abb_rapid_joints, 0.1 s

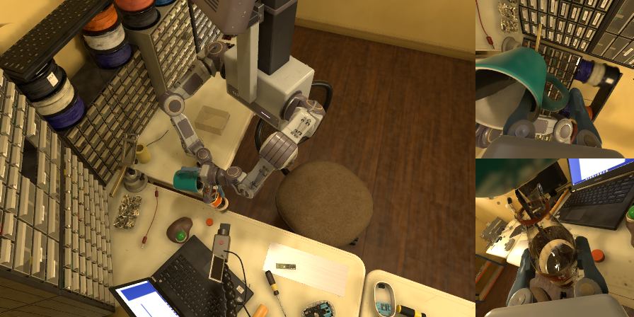R joints 77 5 31 88 -52 26 -72, 390 86 140, 50 84 -21, 74 -54 -39, 58. L joints 120 14 10 114 -59 21 12, 434 17 304, 52 -83 -21, 11 -17 98, 41. Torso joints 596. Base. Camera 683 548 1282, -36 -39 -85, -70 71 -2
T_ROB_R: MoveAbsJ [77.5,5.1,30.6,87.8,-52.3,26.2,-72.2], vmax, fine, tool0;
T_ROB_R: g_MoveTo 58.1;
T_ROB_L: MoveAbsJ [120.0,13.5,10.2,113.8,-58.9,21.5,11.9], vmax, fine, tool0;
T_ROB_L: g_MoveTo 41.0;
Set_torso [595.5];
Set_base [0.0,0.0,0.0];

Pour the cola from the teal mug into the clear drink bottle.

T_ROB_R: MoveAbsJ [77.4,5.1,30.7,87.8,-52.4,26.1,-72.1], vmax, fine, tool0;
T_ROB_R: g_MoveTo 52.3;
T_ROB_L: MoveAbsJ [119.2,14.3,10.2,113.8,-60.4,21.2,10.3], vmax, fine, tool0;
T_ROB_L: g_MoveTo 31.7;
